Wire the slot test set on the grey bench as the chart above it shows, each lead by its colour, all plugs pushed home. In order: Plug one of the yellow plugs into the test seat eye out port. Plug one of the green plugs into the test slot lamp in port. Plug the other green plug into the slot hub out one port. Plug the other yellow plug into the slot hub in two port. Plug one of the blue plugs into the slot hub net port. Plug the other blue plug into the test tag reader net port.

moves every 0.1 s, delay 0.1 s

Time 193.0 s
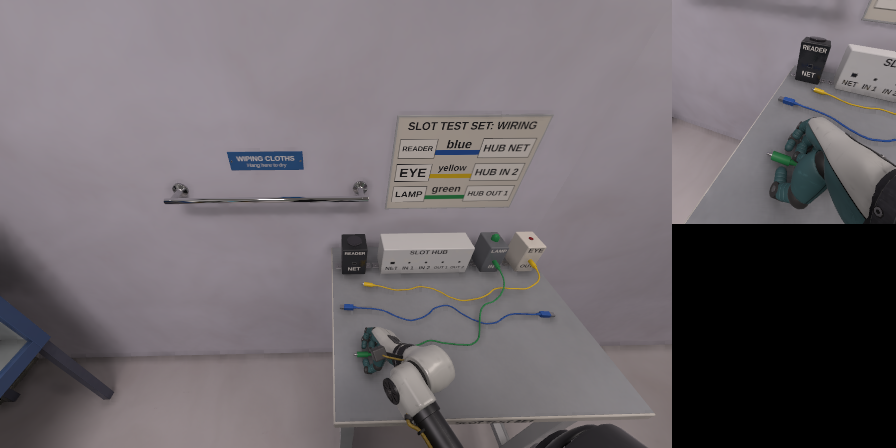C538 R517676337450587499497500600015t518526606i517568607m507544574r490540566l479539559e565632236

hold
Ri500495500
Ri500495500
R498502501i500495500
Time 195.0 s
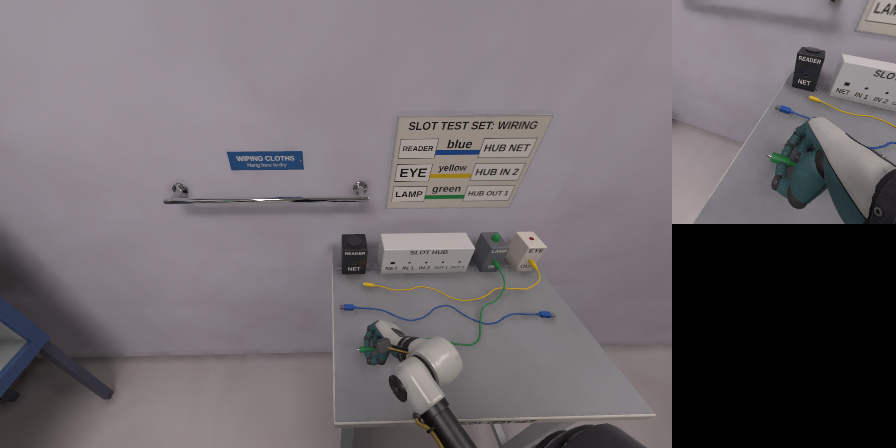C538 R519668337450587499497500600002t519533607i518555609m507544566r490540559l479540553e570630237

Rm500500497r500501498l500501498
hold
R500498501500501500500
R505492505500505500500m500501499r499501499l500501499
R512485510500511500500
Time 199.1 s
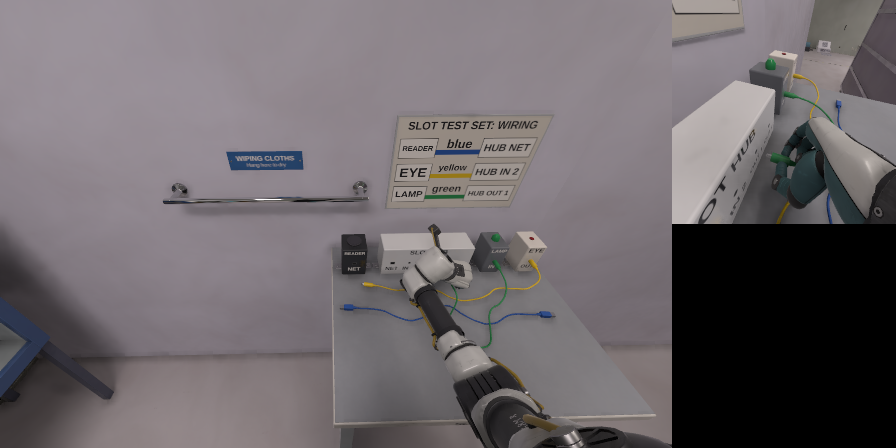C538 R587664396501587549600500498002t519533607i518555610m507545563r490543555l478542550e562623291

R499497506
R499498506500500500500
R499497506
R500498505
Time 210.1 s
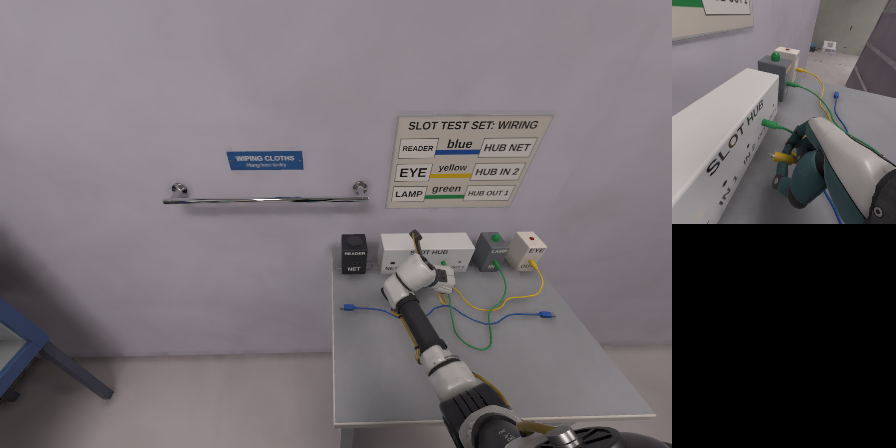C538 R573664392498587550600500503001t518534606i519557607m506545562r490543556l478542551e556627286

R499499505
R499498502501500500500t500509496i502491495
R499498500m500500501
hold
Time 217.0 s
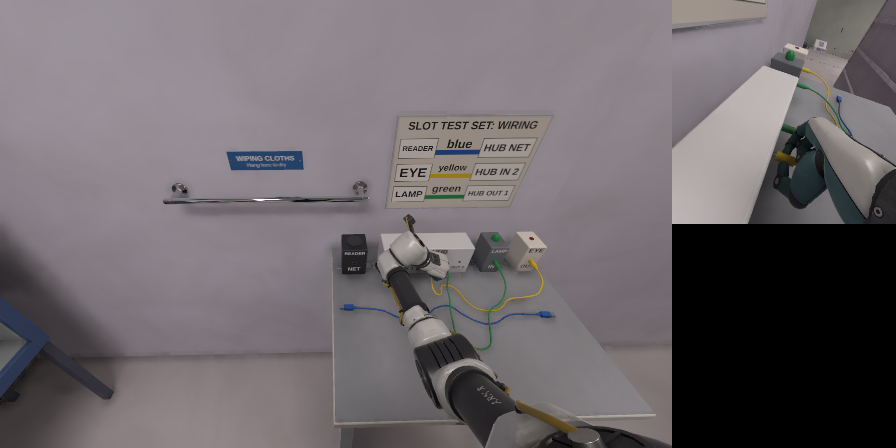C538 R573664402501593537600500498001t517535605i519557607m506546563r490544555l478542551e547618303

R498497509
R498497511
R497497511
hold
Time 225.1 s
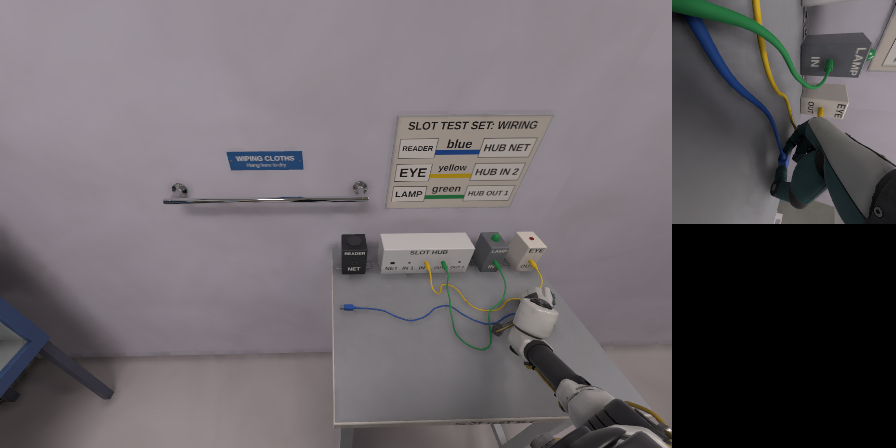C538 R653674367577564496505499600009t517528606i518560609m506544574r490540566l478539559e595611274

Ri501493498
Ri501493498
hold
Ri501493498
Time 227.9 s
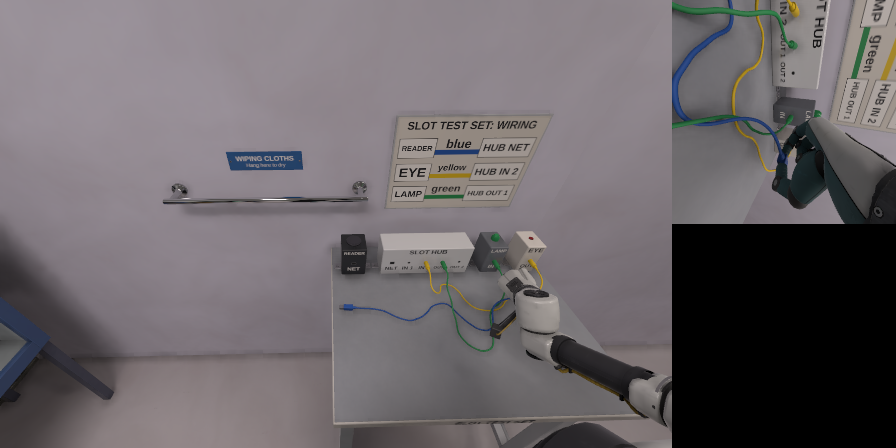C538 R627655371572564526466500594004t518532607i519557611m506545562r490543556l478542551e614587266

R446495508500476500500t502519488i505477483r499500500
R446497509500476500500t501517490i504479485
R448498509500476500500t501515491i504480486
R449498509500477501500t502518489i505478484
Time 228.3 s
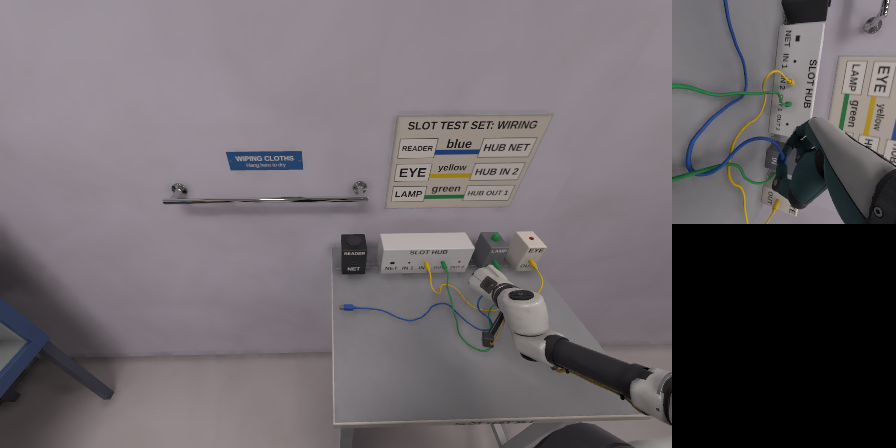C538 R602654376558564550434500575004t518532607i519557611m506545562r490543556l478542551e614587266

R455498508500479500500t502520487i505476482
R459498508500482500500t502521487i505476481
R462498508500483500500
R462499508500483500500
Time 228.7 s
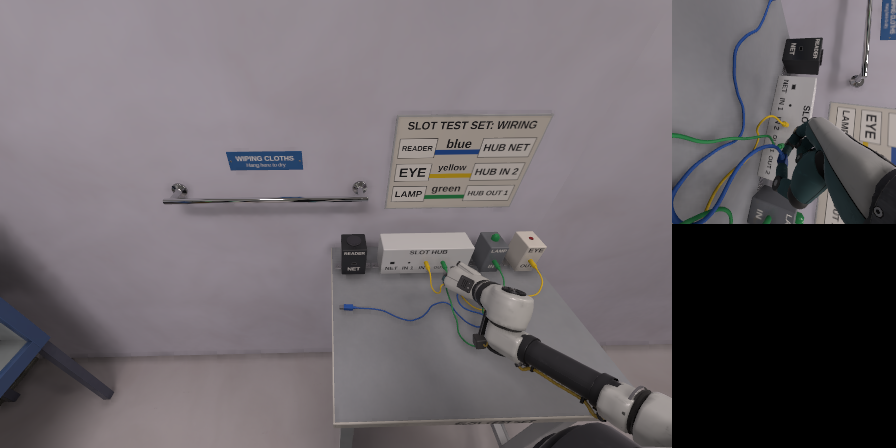C538 R585653379542564564417500555004t517532607i518557611m506545562r490543556l478542551e608598264

R462499507500482500500
R461499507500482500500
R459498508500481500500
R456498508500480500500
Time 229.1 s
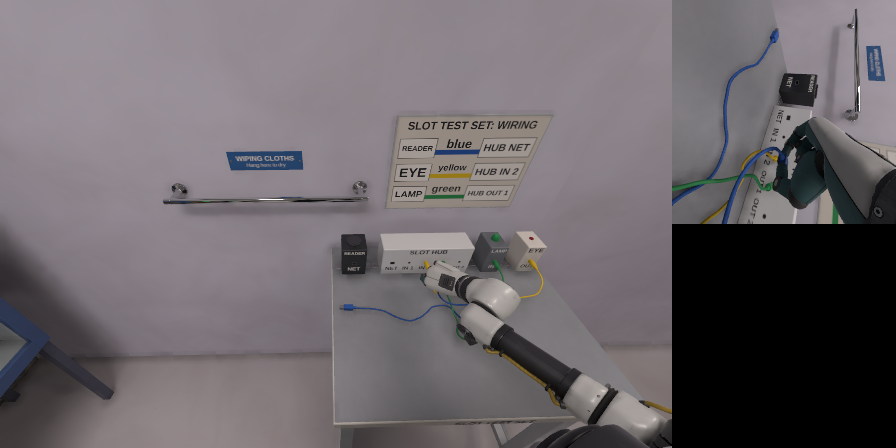C538 R571654382528564572407500536004t517532607i519557611m506545562r490543556l478542551e604603266

R453498509499478500500
R452497510499478500500
R458499512500481500500
R468502513500485500500
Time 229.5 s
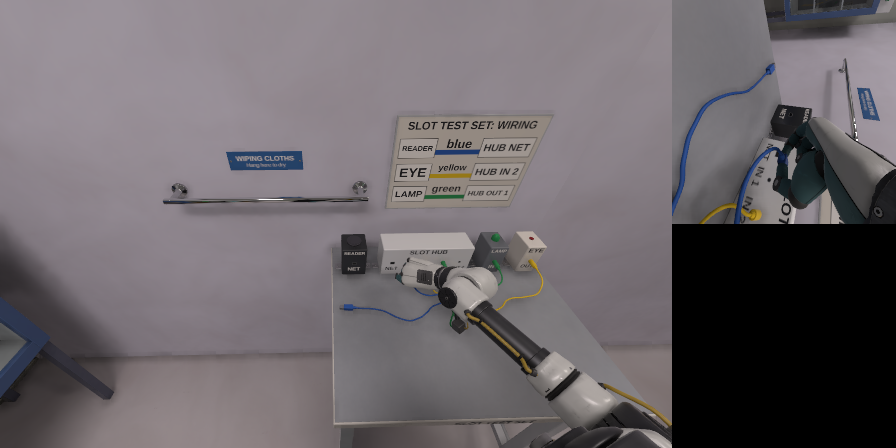C538 R552653387506564576400500507003t517533607i519557611m506545562r490543556l478542551e596610272

R482505513500491500500
R493505513
R499504509
R500500506t502517490i504479485
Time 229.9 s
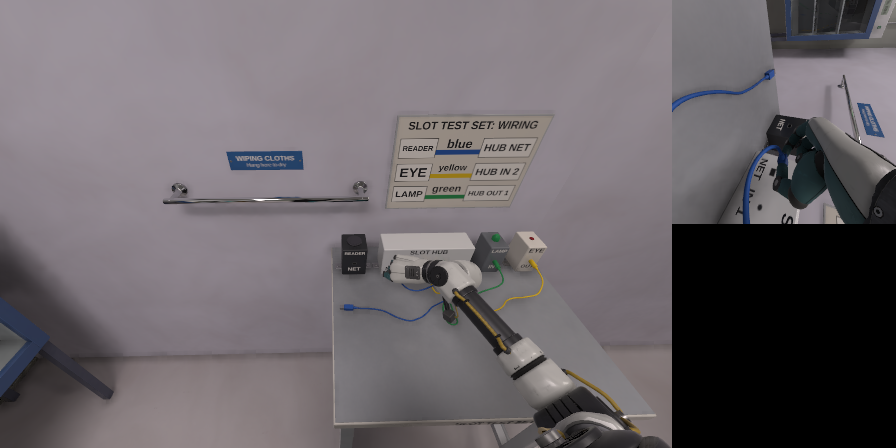C538 R545656392498564577400500497003t517533607i519557611m506545562r490543556l478542551e587615279

Rt501512493i503482488m500501499r500501499l500500499
Rt502510494i503485490m500500499
Rt501510494
Rm500500501l501500501
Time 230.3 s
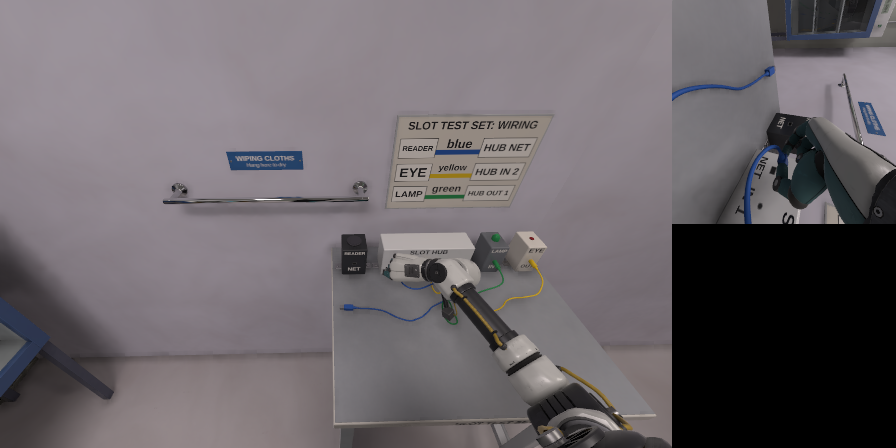C538 R545656393498564577400500497004t517532607i518557611m506545562r490544555l478542550e586616281

hold
hold
hold
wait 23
R499505502499499502500
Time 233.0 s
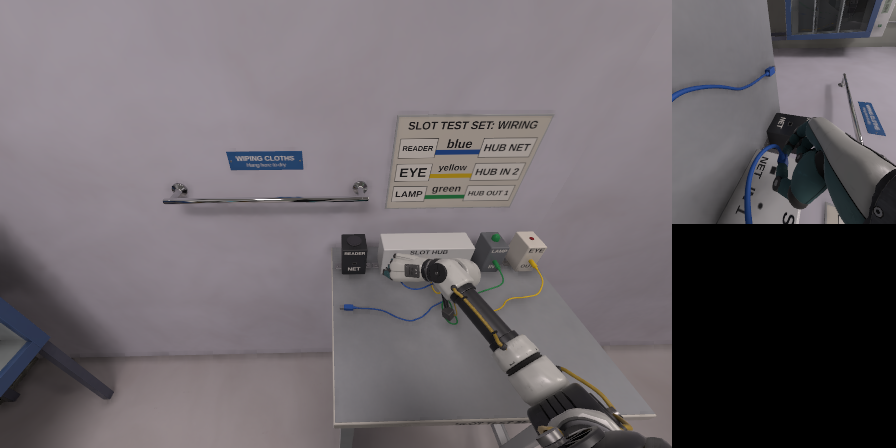C538 R545656393498564577400500497004t517532607i518557611m506546563r490544555l478542551e586616281

R498511505497498503500
R498513508497498504500
R498510508497498504500
R498506507
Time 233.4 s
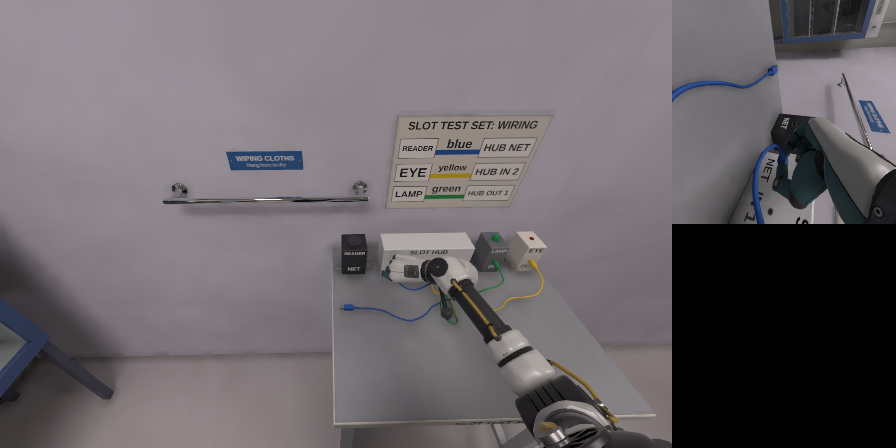C538 R545661395493566574400496495004t517532607i518557611m506546563r490544555l478542551e583616284

R498501506
R499499505
R500498505
R499498505
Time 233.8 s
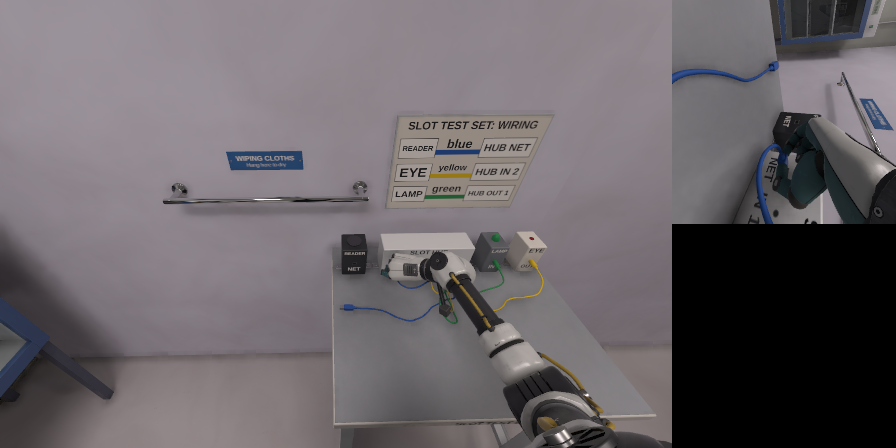C538 R545662398491567573400494494004t517532607i518557611m506546563r490544555l478542551e580616288

R499498506
R499498505
R499498506i504484489r500500501
Rt501513493i504482488
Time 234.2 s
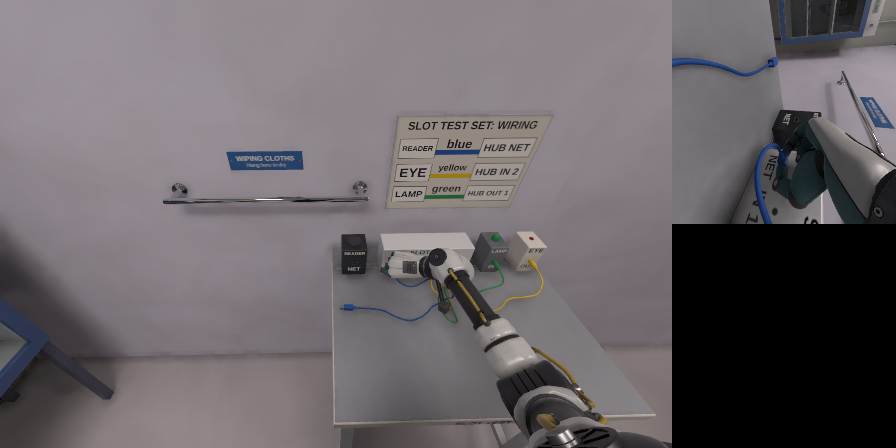C538 R544662400491567573400494494004t518532607i518557611m506546563r490544555l478542551e578616290

Rt501515491i505480486
Rt501517490i505478485
Rt501519489i505477483
Rt502521487i506475481
R499498503
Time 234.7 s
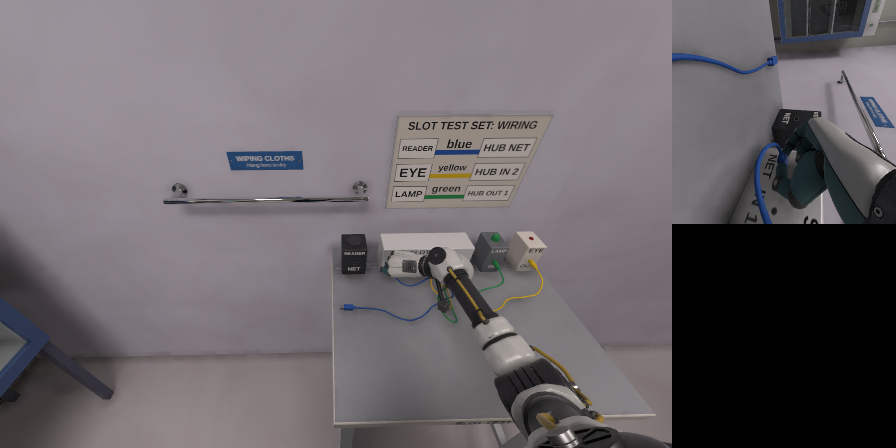C538 R544662401491567573400494494004t518532607i518557611m506546563r490544556l478542551e577616291

R500498506500500499500
R500498508501500498500
R500498510
R499498511
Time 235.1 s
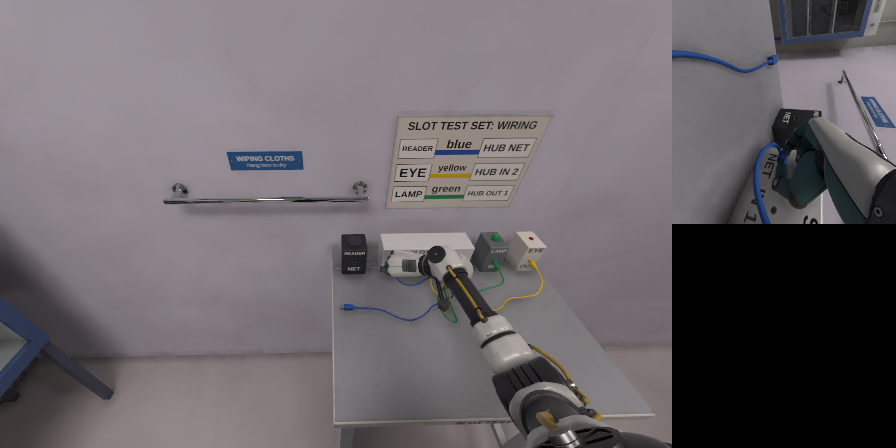C538 R545662402492567573400495493004t519532607i518557611m506546563r490544556l478542551e576616292

R500498513
R500498511
hold
R500498508
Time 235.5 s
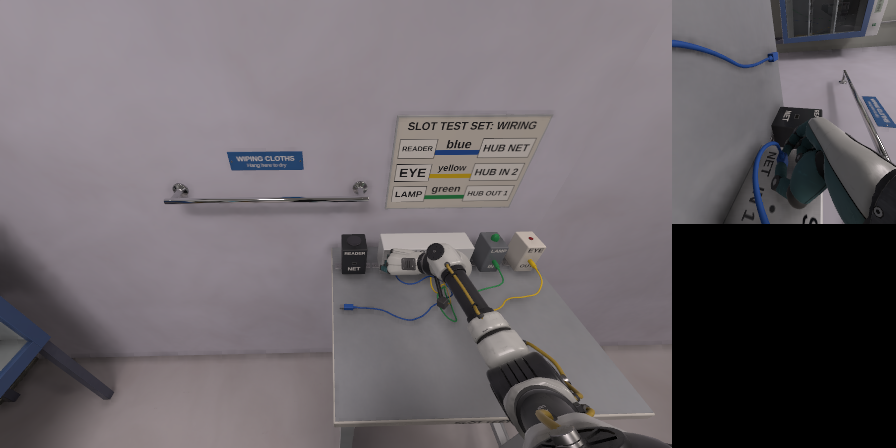C538 R545662404492567573400496493004t519532607i518557610m506546563r490544556l478542551e575616295

R500498506
R500498505
hold
hold
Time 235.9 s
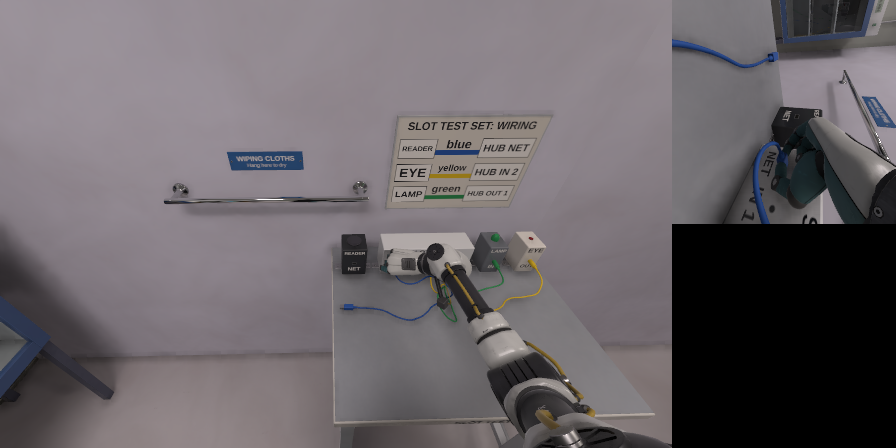C538 R545662403492567574400496493004t519532607i518557610m506546563r490544556l478542551e575616294

R499499503t501516491i504480487
R499499501t500506497i501493496
Rt500499500i500501500
R499499501t500496501i500503500
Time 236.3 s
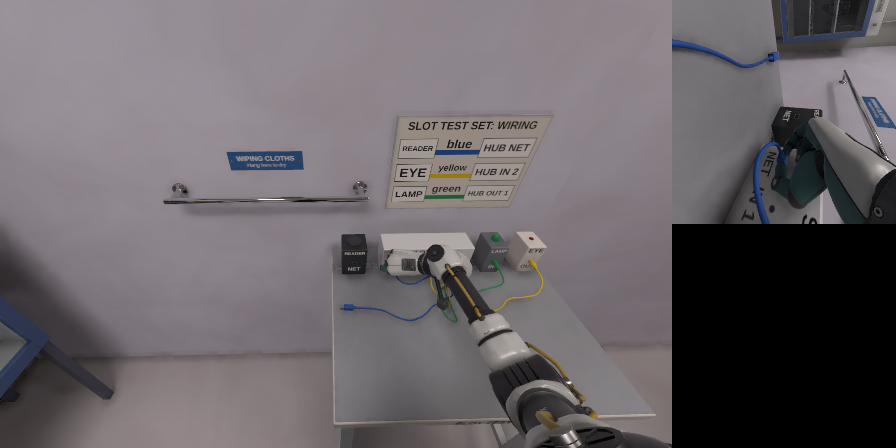C538 R544662403492567574400496493004t519532607i518557610m506546563r490544556l478542551e576616293

Rt500494501i500505500
R499497499t498490500i498513498m500499505r500498504l501498502
R499490495t498495500i499509498m500499506r500499504l500499503
R500482489t498501499i499504498m500500506r500499504l501498505
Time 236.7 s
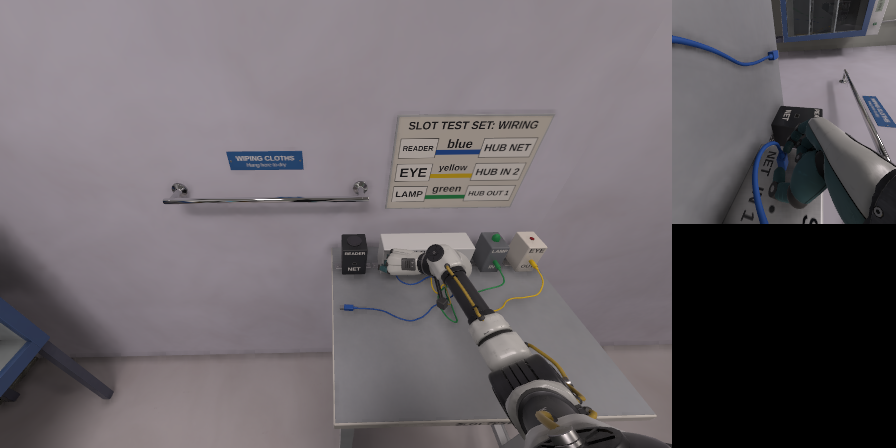C538 R544661403492567574400496494017t518524608i517567609m506545566r490542558l478541552e576616292

R500477481i500499499m500500506r500500504l500499504
R501476474499501500500t500502499m500499505r500497504l500500502
R505479468495505502500r500498504l500500502
R510483465491510504500m500499502r500499503
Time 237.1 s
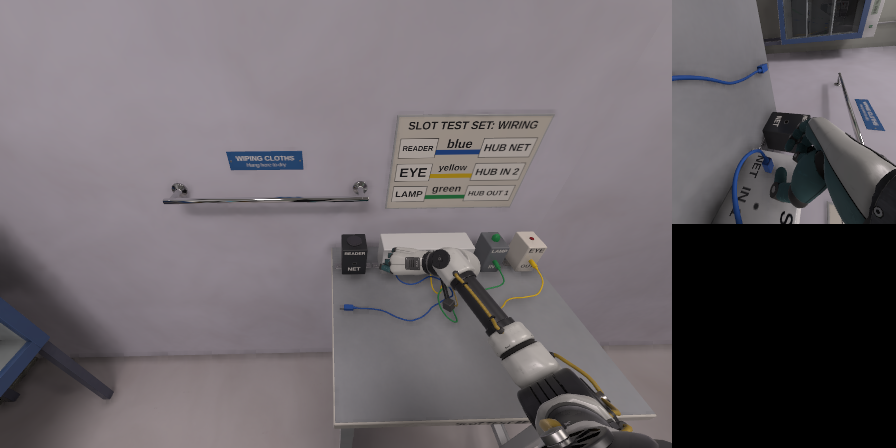C538 R545653395494568573400496495015t517526607i517568608m506544573r490540564l478540557e584614286

R514488467486516506500l500500502
R516492472482520507500l501500502
R518495476481521508500
R518496479482520508500
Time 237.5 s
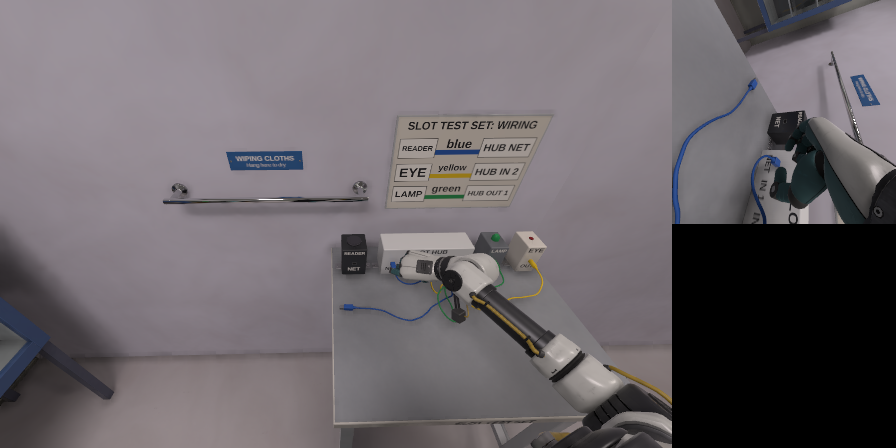C538 R552650382503581558403489520015t517526606i517568608m506543574r490540566l479539559e598606277

R513497483486516506500
R508497489490511503500
R503498494495506502500
hold
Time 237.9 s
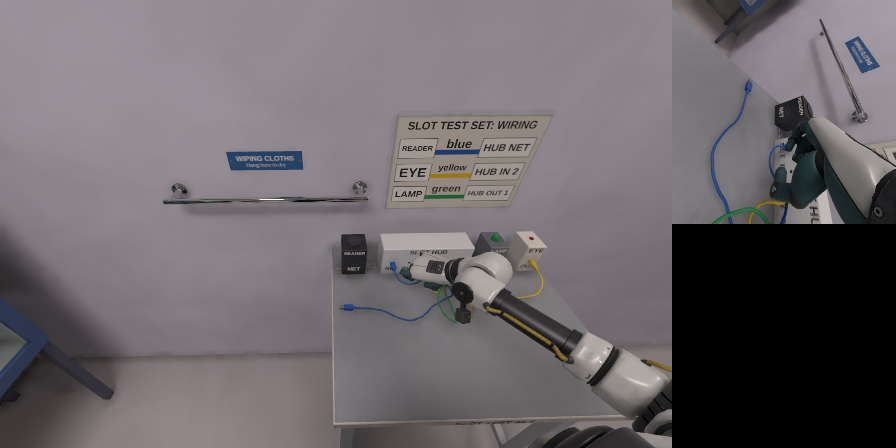C538 R557649375507591542410488541015t517526606i517568608m506543574r490540566l479539559e607596275

hold
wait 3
R499499500
hold
R499499500
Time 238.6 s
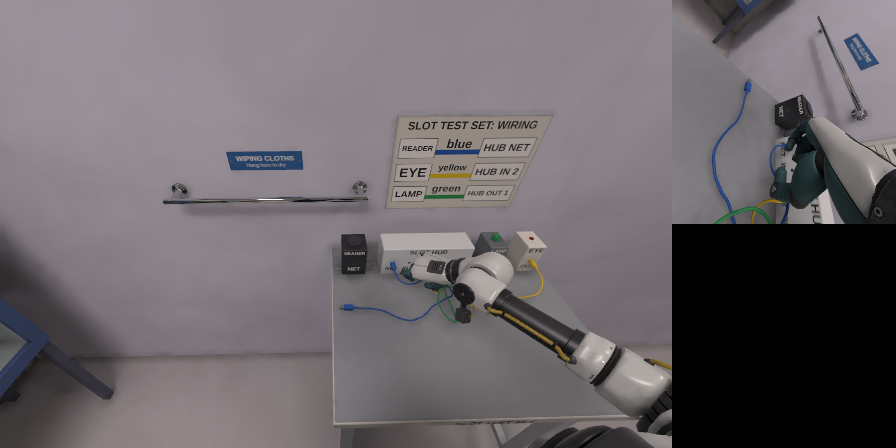C538 R557650375506591541410487542015t517526606i517568608m506543574r490540566l479539559e607595274

hold
hold
B500500505
B501501518
B502502536
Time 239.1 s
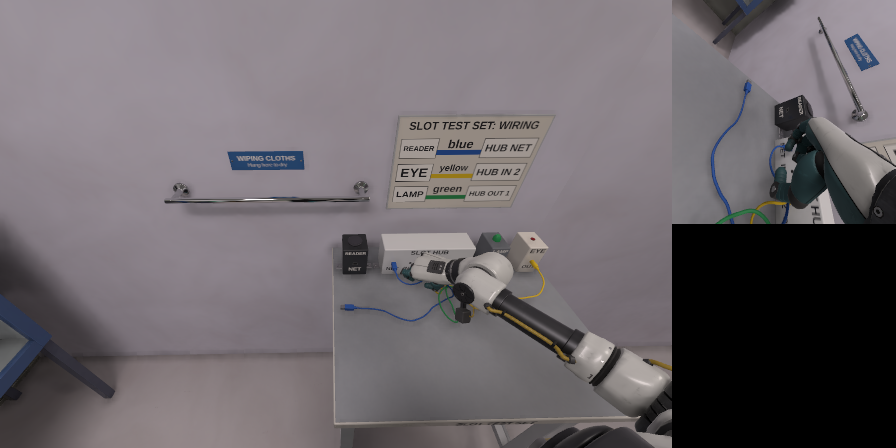C538 R557650375506591541410487542015t517526606i517568608m506543574r490540566l479539559e607595274

B503503552
B503504561
B503504562
B503503556
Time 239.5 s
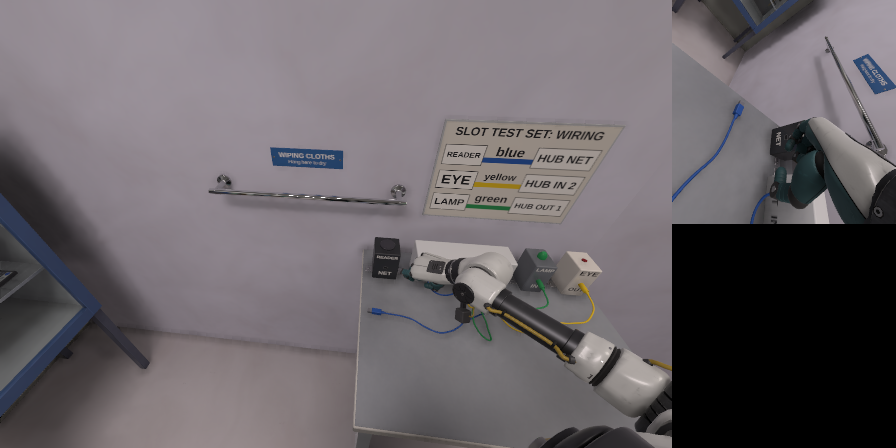C538 R557650375506591541410487542015t517526606i517568608m506543574r490540566l479539559e608595272

B503502543
B501501523
hold
hold
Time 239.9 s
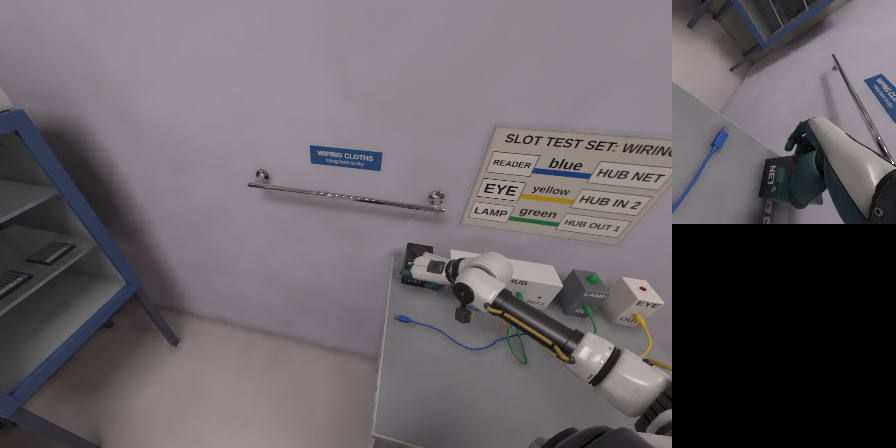C538 R558650375507591541410488542015t517526606i517568608m506543574r490540566l479539559e608595274

hold
R499499499
hold
hold
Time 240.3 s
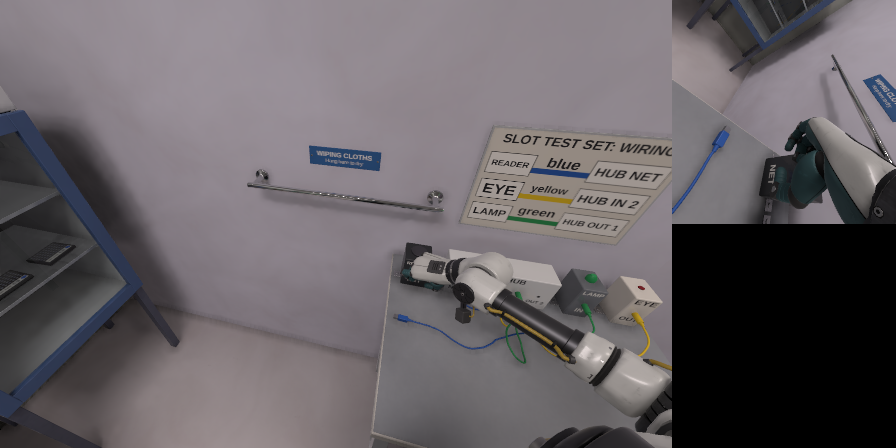C538 R557650375506591541410487542015t517526606i517568608m506543574r490540566l479539559e607595274

hold
R499499499500501500500
R499500498498504503500
R499502496496508506500
R500504494494515510500
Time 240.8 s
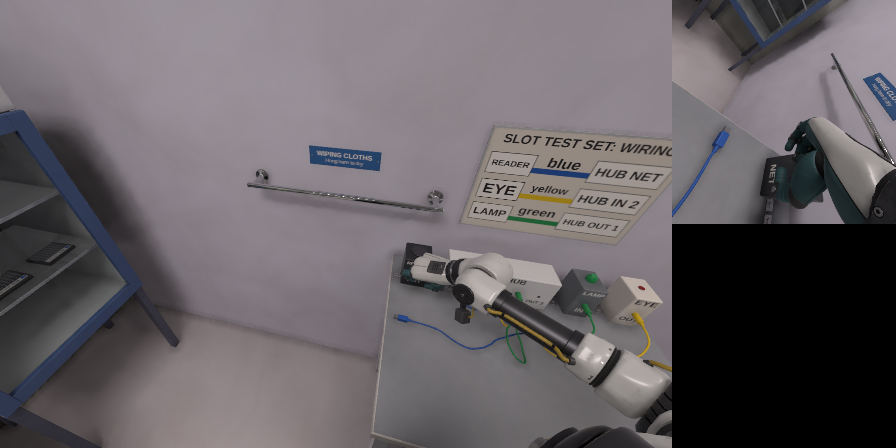C538 R557650375506591540411486544015t517526606i517568608m506543574r490540566l479539559e607595274

R500506492493520513500
R500507490492522515500
R500508490491523516500
R500508490490524517500
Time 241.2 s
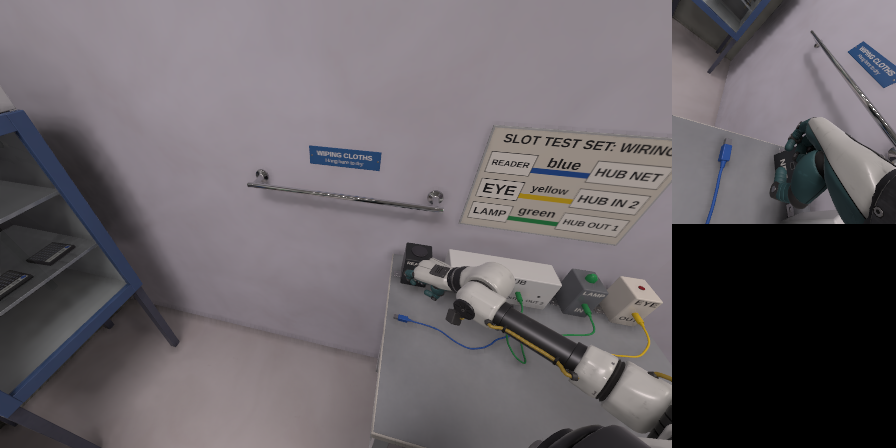C538 R558653372499595530428478565015t517526606i517568608m506543574r490540566l479539559e608596270

R500509490490524517500
R500509490490524516500
R501509489490524516500
R501509490491524516500
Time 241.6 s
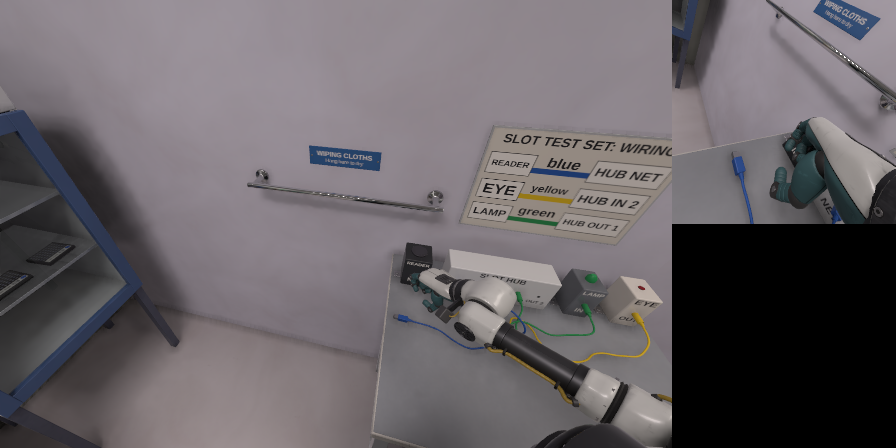C538 R558657368484597519459476588015t517526606i517568608m506543574r490540566l479539559e607600265

R501509489491524516500
R500509489490524516500
R500509489490524516500
R500509490491523516500
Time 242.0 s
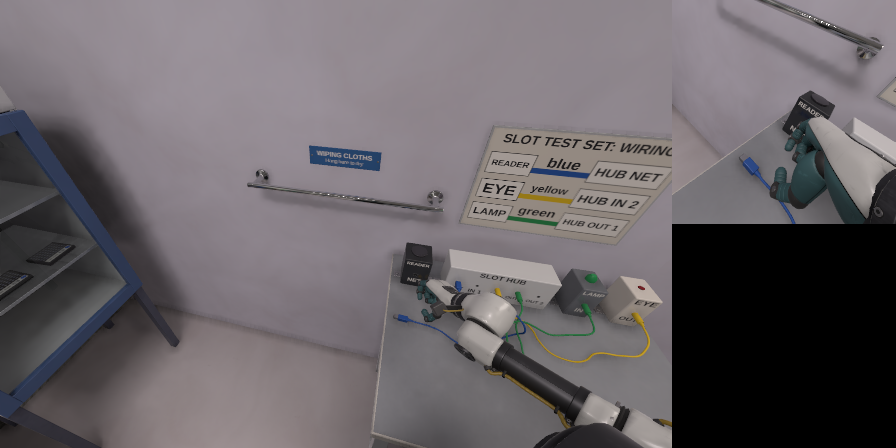C538 R558661363468594514496484599015t517526606i517568608m506543574r490540566l479539559e606603260

R501508491492521514500
R500506493494516511500
R499503495496511507500
R499501498497505504500
